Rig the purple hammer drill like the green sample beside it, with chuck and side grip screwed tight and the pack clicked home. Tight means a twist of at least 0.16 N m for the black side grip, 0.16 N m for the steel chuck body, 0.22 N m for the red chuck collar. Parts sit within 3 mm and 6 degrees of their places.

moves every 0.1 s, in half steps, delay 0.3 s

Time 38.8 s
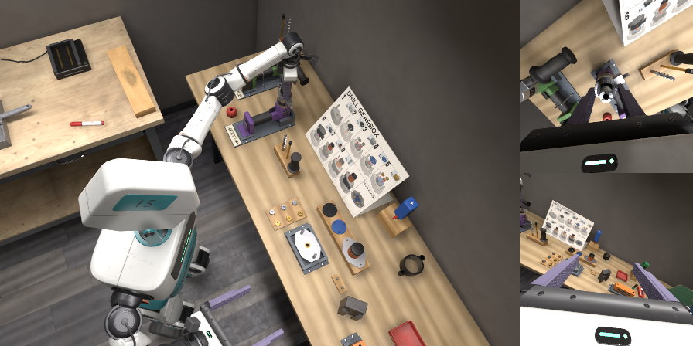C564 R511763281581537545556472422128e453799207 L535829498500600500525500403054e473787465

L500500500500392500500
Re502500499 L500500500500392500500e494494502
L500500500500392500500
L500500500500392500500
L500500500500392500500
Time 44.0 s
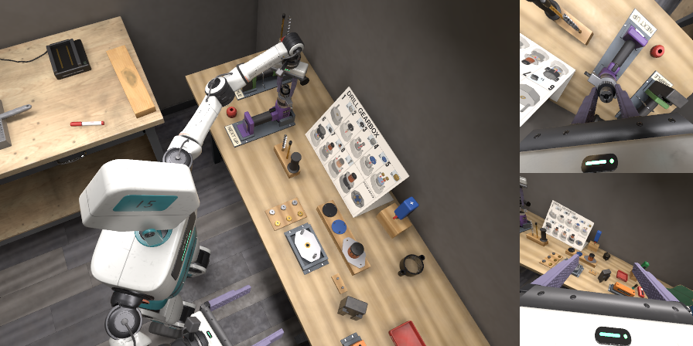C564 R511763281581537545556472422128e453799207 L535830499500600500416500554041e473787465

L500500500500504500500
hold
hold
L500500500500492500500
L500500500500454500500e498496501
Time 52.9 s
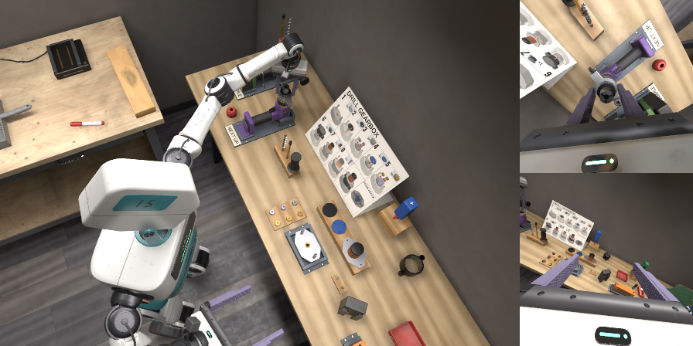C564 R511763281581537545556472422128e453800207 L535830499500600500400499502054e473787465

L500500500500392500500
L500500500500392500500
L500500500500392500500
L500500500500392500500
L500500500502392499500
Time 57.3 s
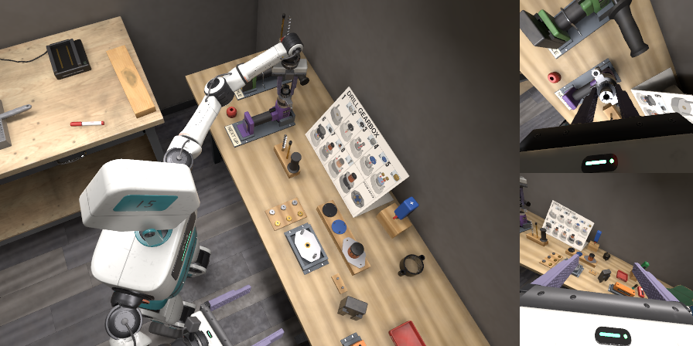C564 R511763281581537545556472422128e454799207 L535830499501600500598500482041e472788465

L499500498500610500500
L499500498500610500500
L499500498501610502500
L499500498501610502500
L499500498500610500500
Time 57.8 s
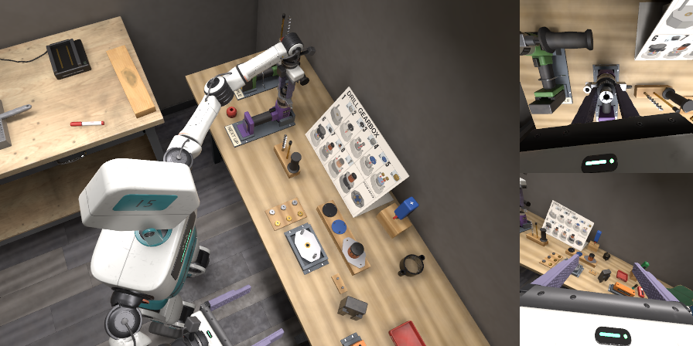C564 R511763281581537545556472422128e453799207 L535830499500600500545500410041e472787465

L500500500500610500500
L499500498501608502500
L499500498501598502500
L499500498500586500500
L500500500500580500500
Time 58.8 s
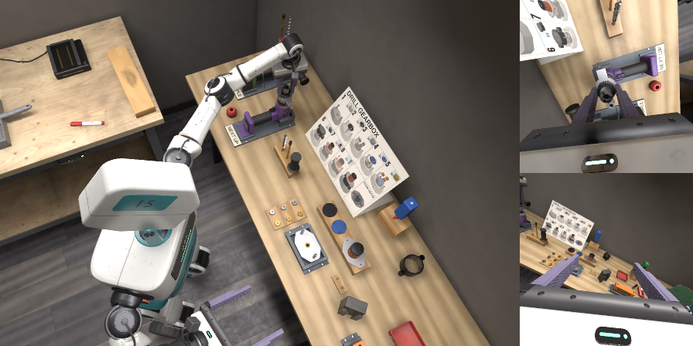C564 R511763281581537545556472422128e453799207 L535830499500600501402500478042e472787465

hold
L499500498500506500521
hold
hold
hold
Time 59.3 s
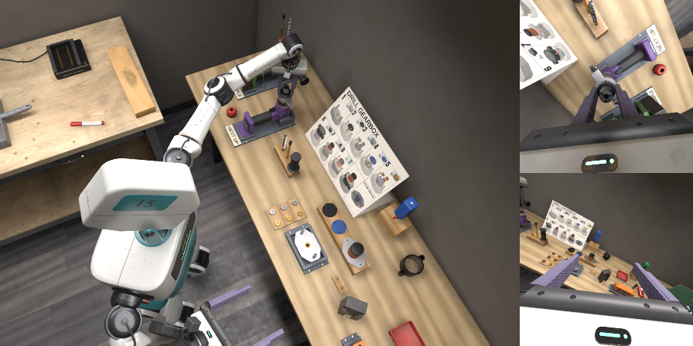C564 R511763281581537545556472422128e453799207 L535830499500600500400500503041e472787465

hold
hold
hold
hold
L500474500
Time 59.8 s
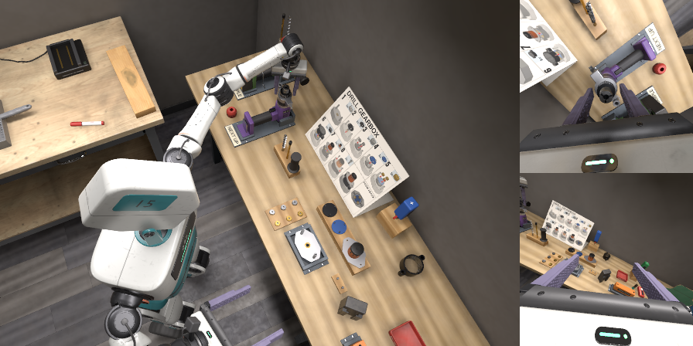C564 R511763281581537545556472422128e453799207 L535830498500600500400500506062e472787465

L500448500
Re500498500 L503444493500498500500e518476491
L502454484502496499500e496472498
L500462481502494496500e482474505
L497466478502492496500e477480505
L499478455502486492500e464502514
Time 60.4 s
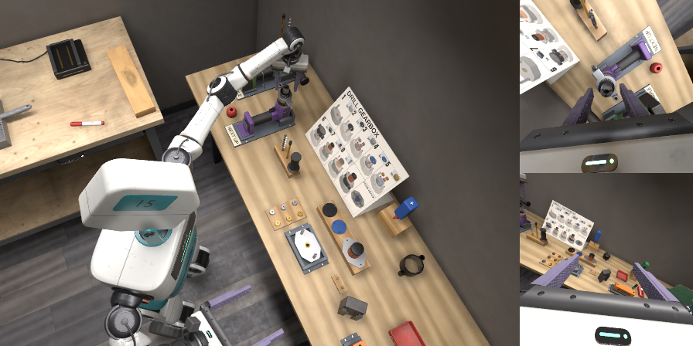C564 R511763281581537545556472422128e453799207 L535822498500600500400500506062e475785464

L499492425503480486500
L497500407504476483500
L497504400504474481500
L498508394501474480500
L499508393500474478500
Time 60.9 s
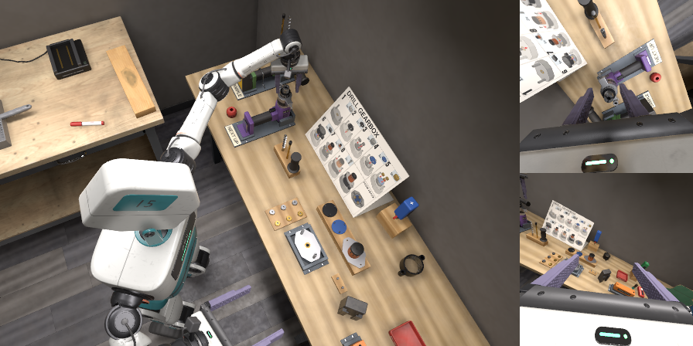C564 R511763281581537545556472422128e453799207 L535815484509600505401509492062e463785468

Re501500502 L499506393499472477500e479518504
L498506394497472478500
L499506396496474479500
L499506396496476479500
L501504406497478481500
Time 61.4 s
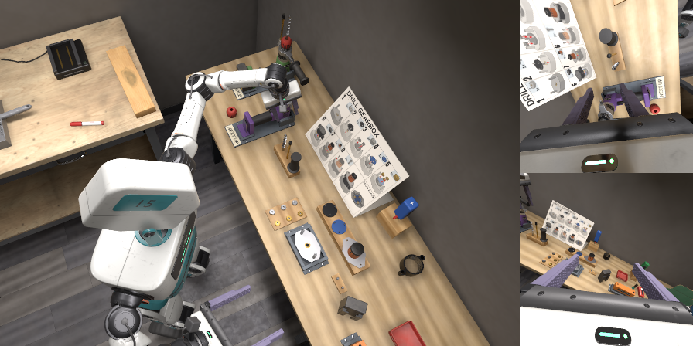C564 R511763281581537545556472422128e453799207 L535817456527596512410529468062e455790470

L501504425496482483500
L501502454498490489500
L500500481498496497500
L499500496497500499500
hold
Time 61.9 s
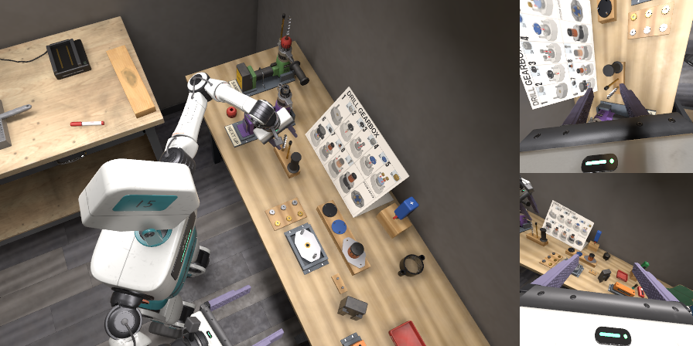C564 R511763281581537545556472422128e453799207 L534818432540590517424543451062e459787469

hold
B500500502
B500500506
B500500512
B500500518
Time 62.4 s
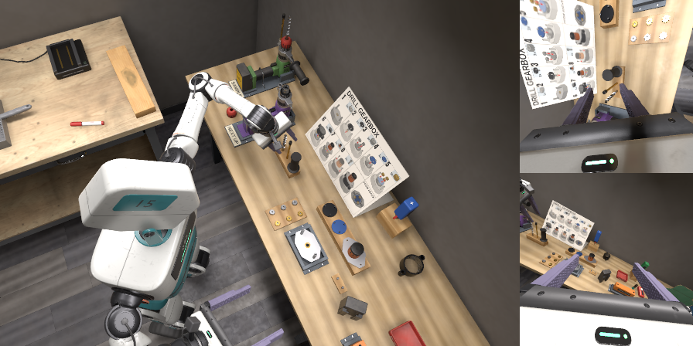C564 R511763281581537545556472422128e453799207 L534818431541590517425543450062e459787469

B500500524
R501500502 B500500530
B500500536
L499500503 B500500542
B500500547
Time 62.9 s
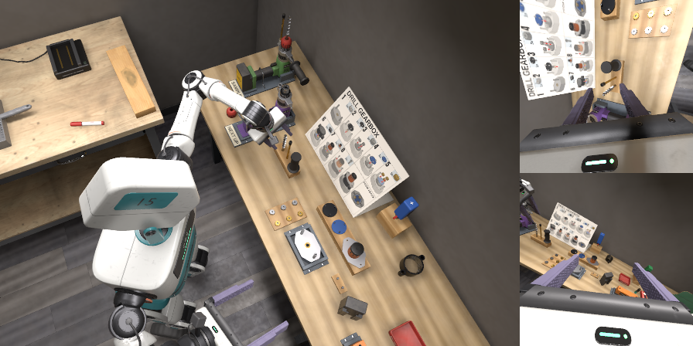C564 R514763286579537550560472425128e460799209 L529818437540590519428543446062e452787471

B500500552
B500500556
B500500561
B500500565
L498500501 B500500569
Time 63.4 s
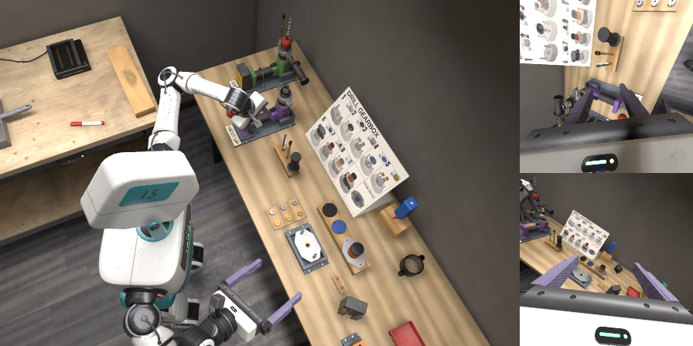C564 R521763302569537562572472436128e481799218 L511818454536590525438543435062e429788475

B500500572
B500500575
R498500501 B500500578
B500500580
B500500582
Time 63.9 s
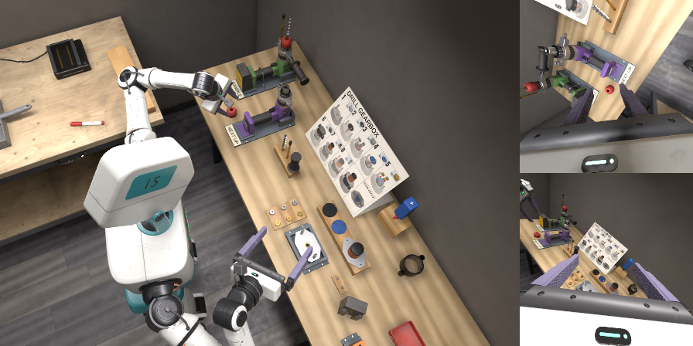C564 R526763329551537577586472456128e509799238 L478818474529590533456543421062e394788473

B500500583
R500500500 B500500584
B500500584
B500500584
L499500498 B500500584
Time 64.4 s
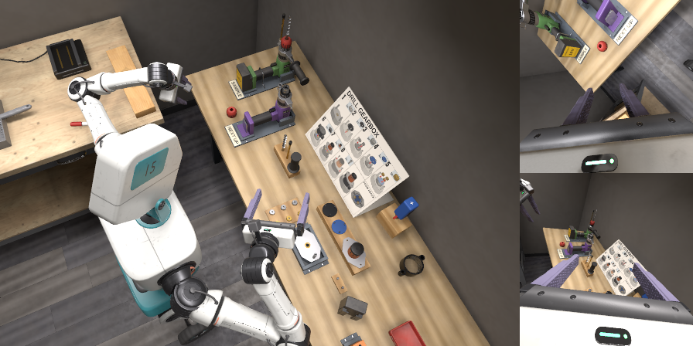C564 R523763363525537589595472484128e535799270 L434818485517590540482543412062e353788459

B500500584
B500500583
B500500580
B500500578
B500500576
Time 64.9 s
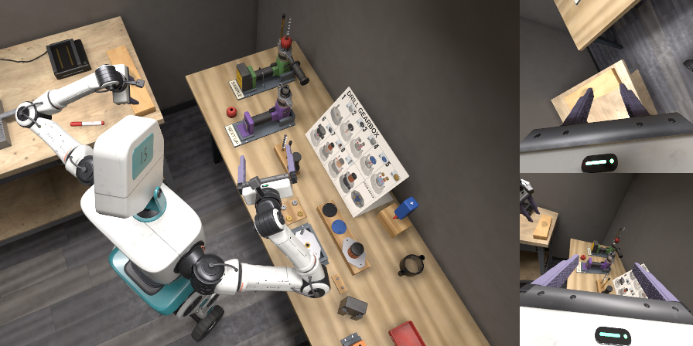C564 R510763395496537593595472515128e550799310 L386818482504590544511543411062e318788432

B500500573
B500500569
L501500502 B500500565
B500500561
B500500557
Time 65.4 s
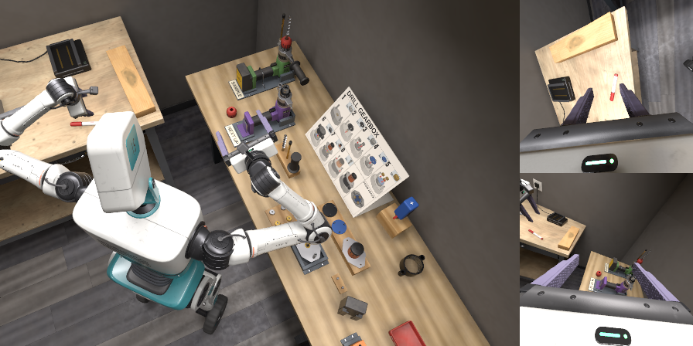C564 R489763419469537588586472542128e552799350 L345818467491590543537543418062e294788398

B500500553
B500500548
B500500542
R502500499 B500500537
L503500501 B500500531
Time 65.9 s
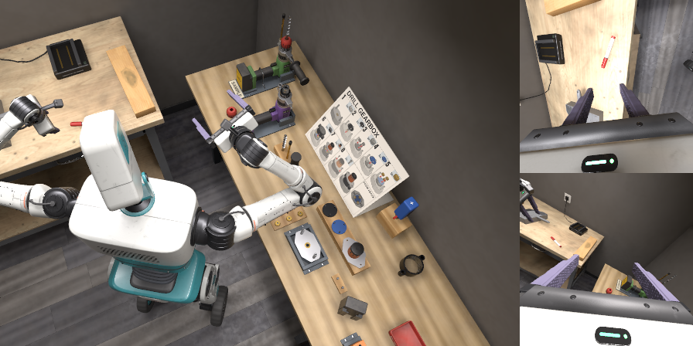C564 R468763433450537578574472561128e545799380 L317818447481590540554543428062e283788369

B500500525
B500500519
B500500514
R503500501 L501500502 B500500508
B502500500
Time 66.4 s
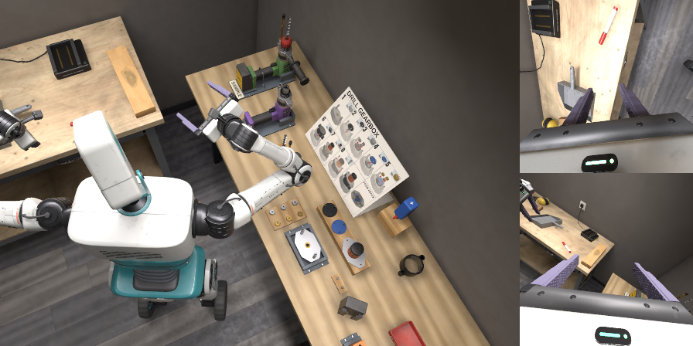C564 R455763439440537571566472570128e538799397 L304818432476590537564543436062e280787351

B508500488
B517500474
B527499461
R502502503 L502502506 B536498450
B542498440
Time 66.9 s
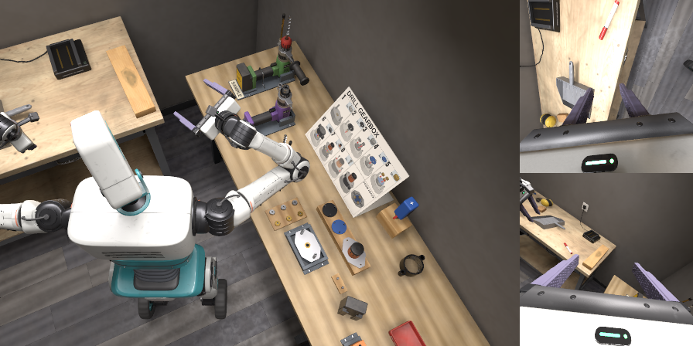C564 R454763440439537570565472571128e538799399 L302818432475590537564543437062e280787351

L502500503 B547497433
B550497428
R503500501 L503500501 B551496426
B549496428
B547497432
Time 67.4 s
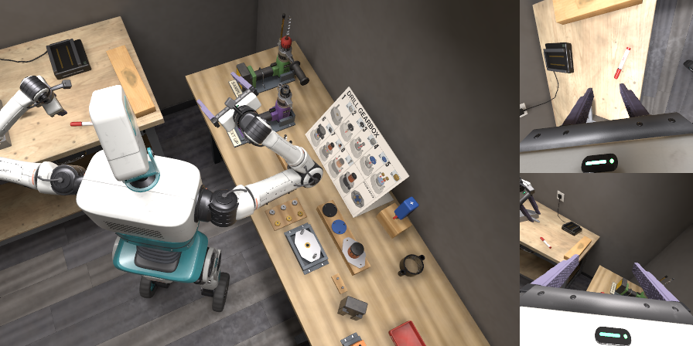C564 R475763451454537581577472557128e550800394 L325818473483590541551543425062e287787398

B542498439
B536498448
B528499459
R499498498 L498498497 B519499472
L496498498 B509500486
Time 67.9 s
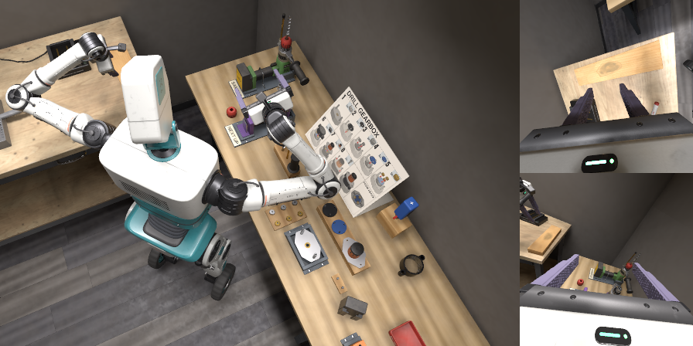C564 R507763458477537590590472535128e563800383 L368818519494590543529543415062e311787456

R494498499 L493498497
hold
hold
L503500501
hold
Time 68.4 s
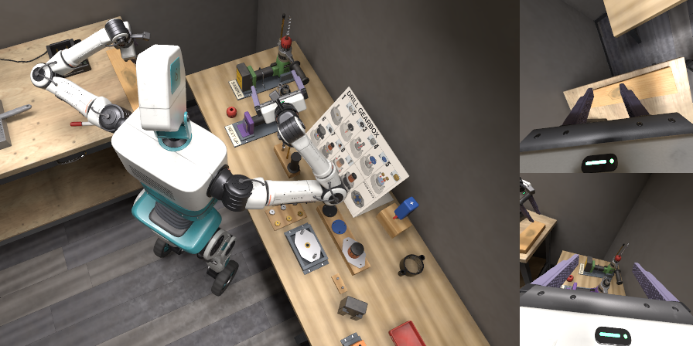C564 R518763459485537592592472526128e567799379 L385818532498590544521543412062e323787474

hold
R497504502499500498460
R483528511491498494460
R465554523482496488460
R452572533476494485500
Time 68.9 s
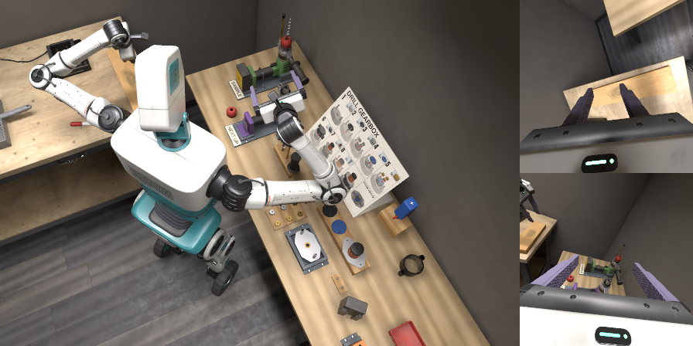C564 R517763459485537592592472526128e567799379 L384818532498590544521543412062e322787474

R447584537472492483460
R445592533472492483474
R446594530473492484500
R448594529473490484500e478494557
R451592532473488484500e478486550
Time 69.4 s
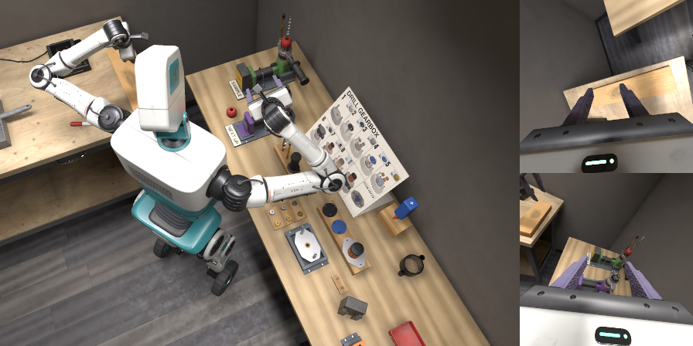C564 R508778465486554583588467536080e565796390 L384818532498590544521543412062e322787474

R456592536471488485500
R457592540471488485500
R459592543471486485500
R466592546470486486500
R470592548471486488500
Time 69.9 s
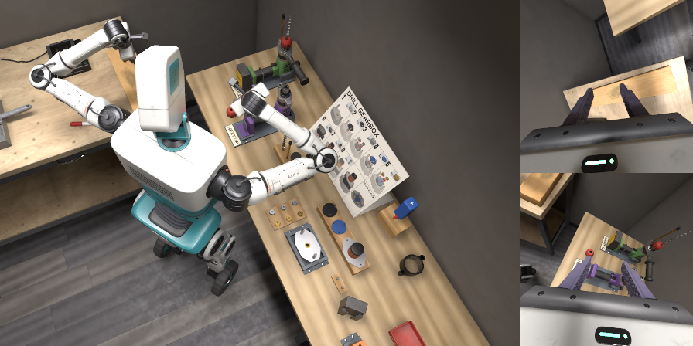C564 R494804474489575565578466552072e559794406 L384818532498590544521543412062e323787474

R474590552471486488500
R478588555472486490500
R482586557472486490500
R488586555473486491500
R489584550474486493500
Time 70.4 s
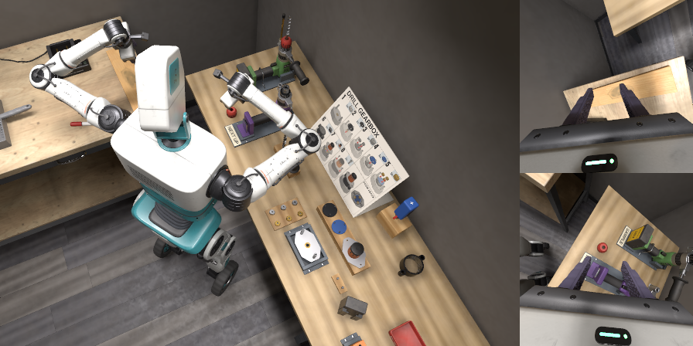C564 R485829487494592539566474571072e546798423 L384818532498590544521543412062e323787474

R492584539475486495500
R494580528476486496500
R498572516479488497500
R500560507484492498500
R499534503492496498500
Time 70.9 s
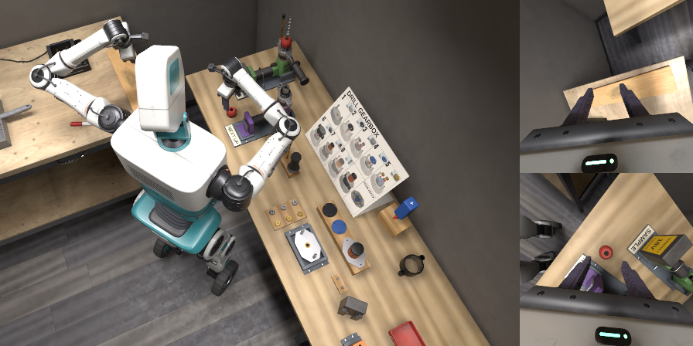C564 R481855501499599510553492585072e526801437 L384818532498590544521543412062e323787474

hold
R500500500
hold
R500504500
R498524501501498502500
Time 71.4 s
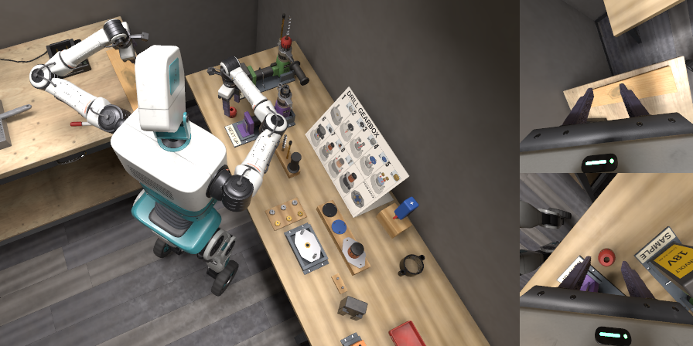C564 R481865503500600499548500588072e521803439 L384818532498590544521543412062e323787474

R497546502
R497552502
R497544502
R498526501
hold
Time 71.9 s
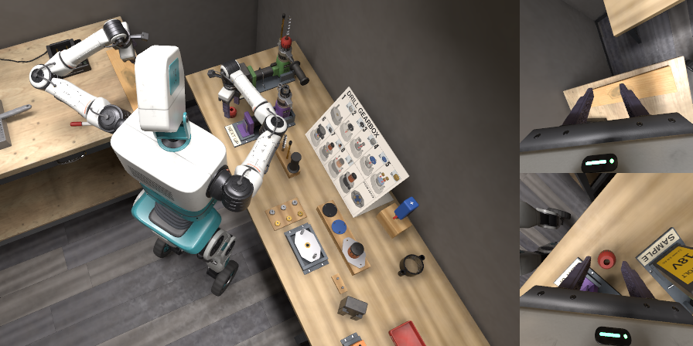C564 R481871503500600500547500588072e520806439 L384818532498590544521543412062e323787474

hold
R500500500500500500460
R500500500500500500460
R500500500500500500460
hold
R500500500500500500474
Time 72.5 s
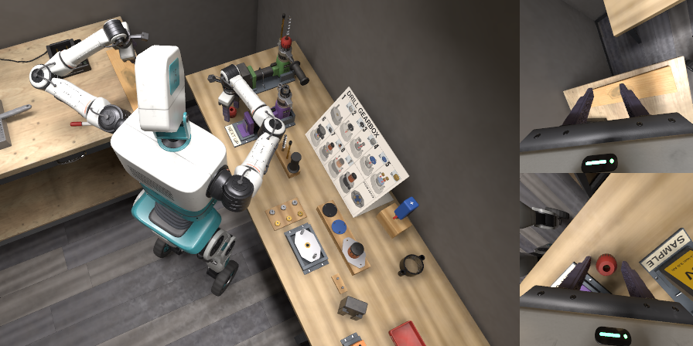C564 R480877503500600500547500588072e519808439 L384818532498590544521543412062e323787474

hold
hold
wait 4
R503470501503500501500
R508438502504496499500e516478499
R522420500506488498500
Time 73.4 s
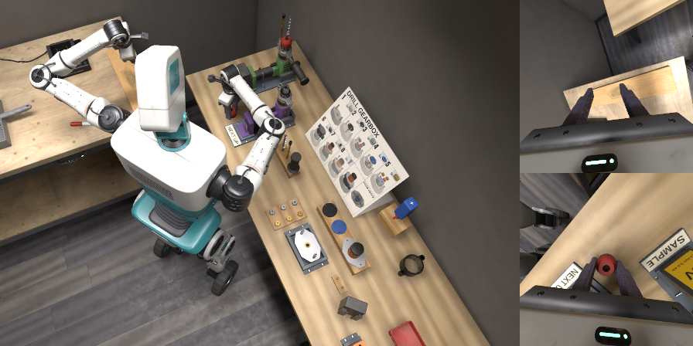C564 R480877503500600500547500588045e519808439 L384818532498590544521543412062e323787474

R535416499511482498500
R545414499514476496500
R551414498516472495500
R556416497516470495500
R558416498513470494500
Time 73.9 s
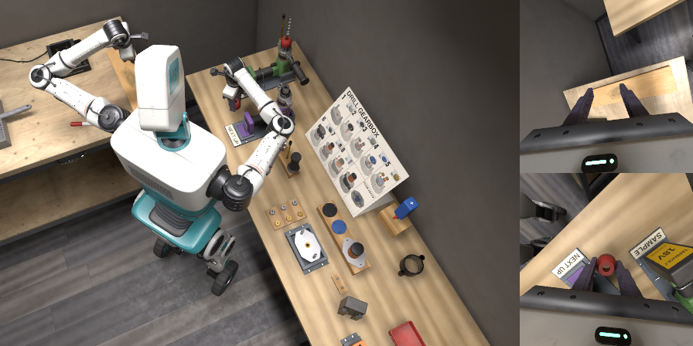C564 R486859503501600508538492592045e526802437 L384818532498590544521543412062e322787474

R560416497510468493500
R564418496509468492500
R568422494503470491500
R569424493499470491500
R571428492494468494500
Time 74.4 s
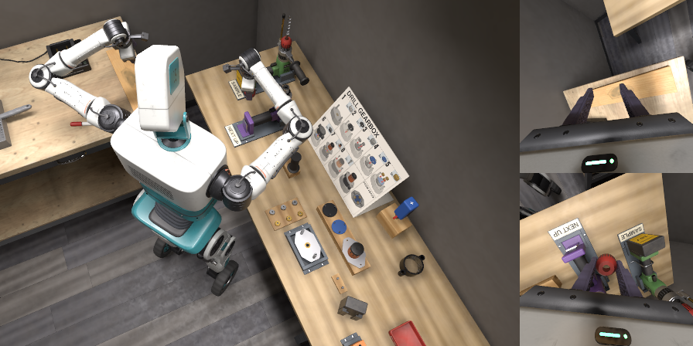C564 R502835502502598521509478597045e540791429 L384818532498590544521543412062e322787474

R573434488488468496500e507446486
R572442486481470496500e495436492
R572452486479472497500e484432498
R568476487478474500500e481450503
R561504487479478501500e480478510
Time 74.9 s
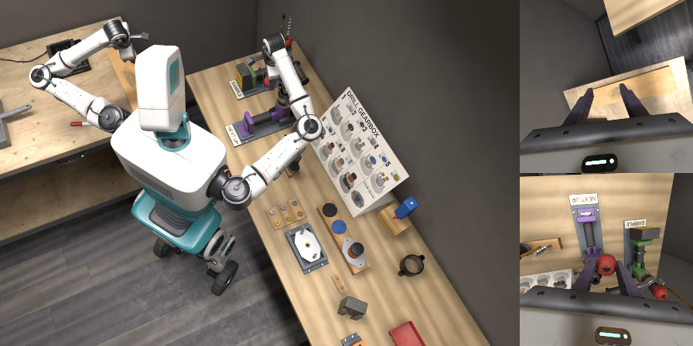C564 R521816500501599517479484596045e546779423 L384818532498590544521543412062e322787474

R538532492486486500500
R518544498
R504532499
hold
hold
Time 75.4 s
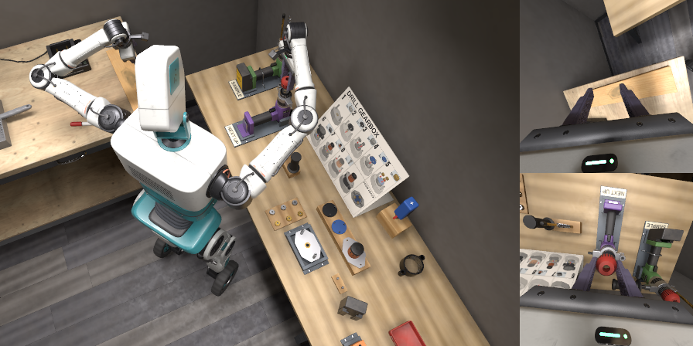C564 R536815497499600500461500592045e542769425 L384818532498590544521543412062e322787474

hold
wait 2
R501502504
R498504508
R497504509
R497504509
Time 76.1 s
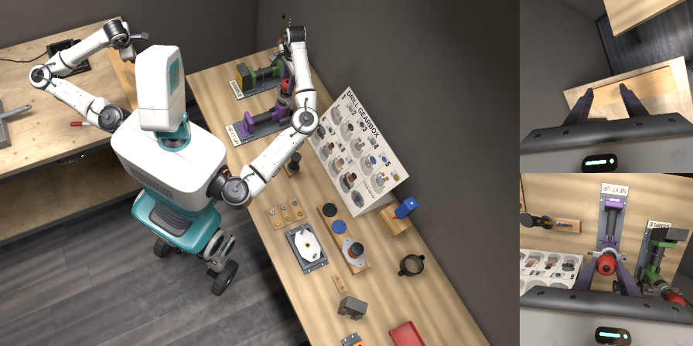C564 R536818497499600500461500592045e543771424 L384818532498590544521543412062e322787474

R499508506
R500510500
R500510500
R500510500
R500510500
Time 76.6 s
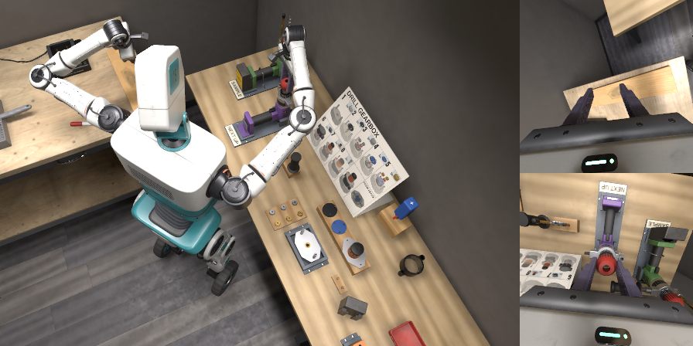C564 R535820499499600500461500592045e541772426 L384818532498590544521543412062e322787474

R502510499
R502510499
R500510500
R498510501
R500510500
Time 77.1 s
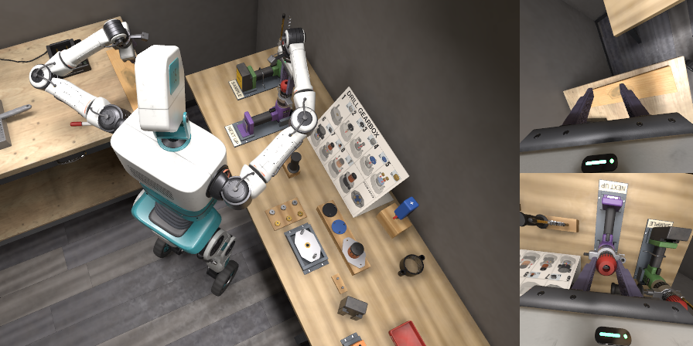C564 R536823499499600500461500592045e542773426 L384818532498590544521543412062e322787474

R500510500
R500510500
R500506500
hold
hold
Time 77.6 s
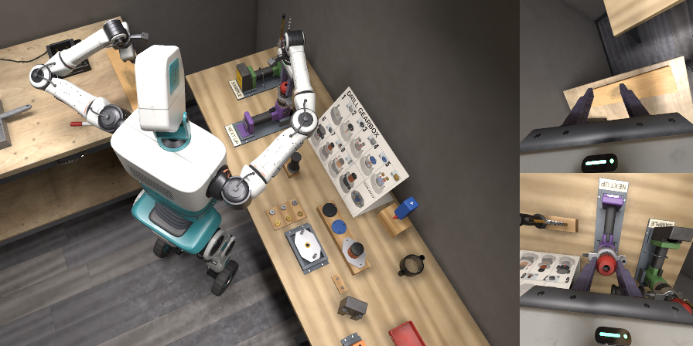C564 R535825499500600500461500592045e543774426 L384818532498590544521543412062e322787474

R500506500500542500500
R500506500500586500500
R500506500500602500500
R500506500500604500500
R500506500500604500500
R500506500498604501500
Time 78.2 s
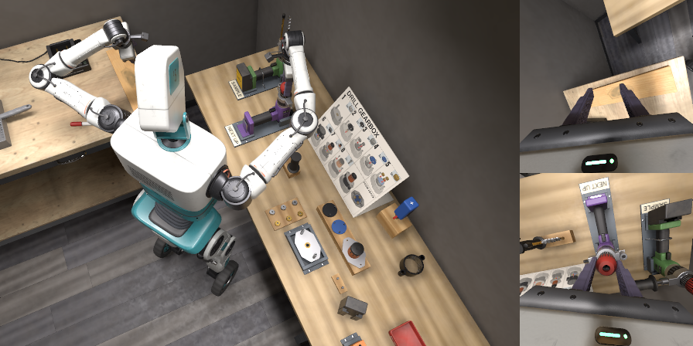C564 R536825498500600500500500600045e543774426 L384818532498590544521543412062e322787474

R500506500498604501500
R500506500500604500500
R500506500498604501500
R501506502498604501500
R501506502498606501500
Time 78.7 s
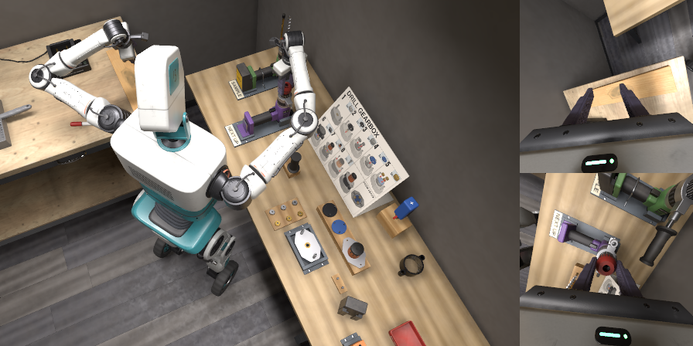C564 R535825498500600500582500557045e543774425 L384818531498590544521543412062e322787474

R501506502498606501500
R501506502498604501500
R501506502498604501500
R501506502498604501500
R501506502498604501500
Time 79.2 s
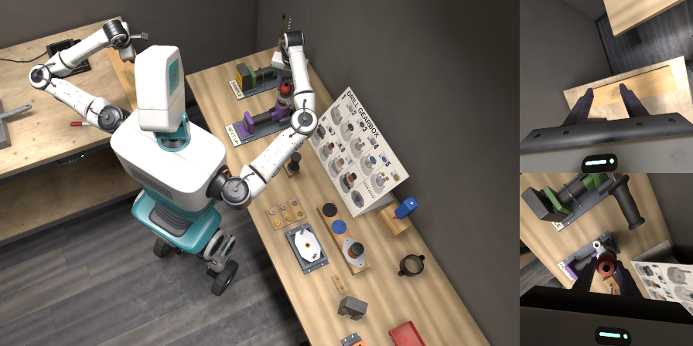C564 R535825498500600500589500455045e543774425 L384818531498590544521543412062e322787474

R501506502498606501500
R501506502498606501500
R501506502500604500500
R501506502500604500500
R503506501499604503500
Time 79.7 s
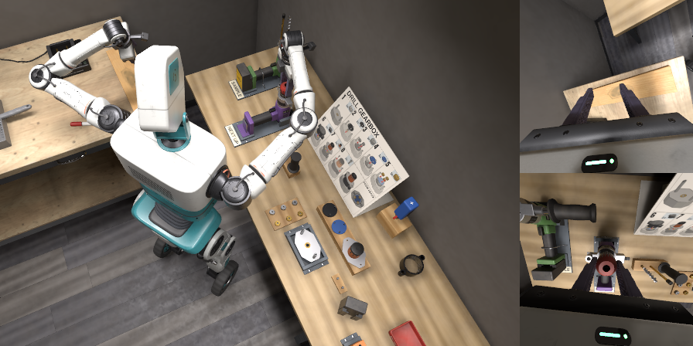C564 R535825498500600500523500403045e543774426 L384818531498590544521543412062e322787474

R502506499500604500500
R500506500500606500500
R500506500498598501513
R500506500500562500500
hold
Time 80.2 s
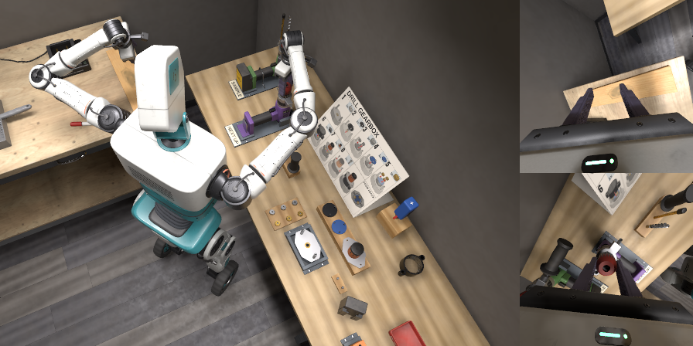C564 R535825499500600500433500426045e543773425 L384818532498590544521543412062e322787474

hold
hold
hold
R500500500500494500500
R500500500500456500500
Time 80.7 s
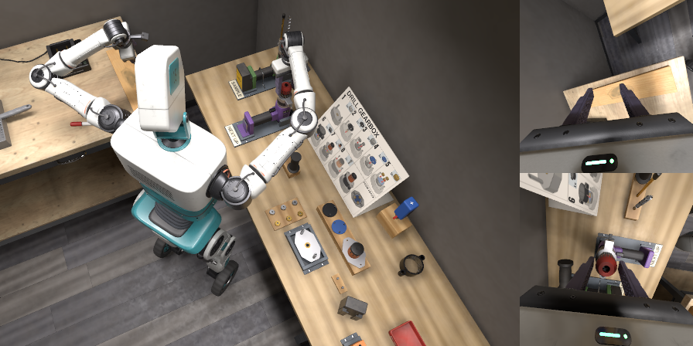C564 R535826499500600500411500455058e543773425 L384818532498590544521543412062e322787474

R500500500500414500500
R500498500500396500500
R500498500500392500500
R500500500501392502500
R500500500501392502500
